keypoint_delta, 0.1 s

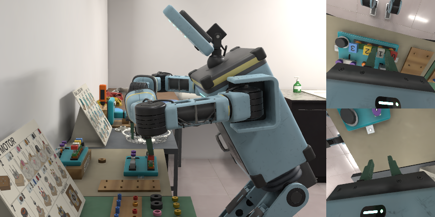R -104 413 1725, 0 100 0, -100 0 -4, 40. L -41 420 1493, 18 98 1, 5 0 -100, 25. Base. Camera 1297, 0 16 99, 100 -2 0

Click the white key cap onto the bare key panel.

R500500500 L500475496504500463491499543 B500500500
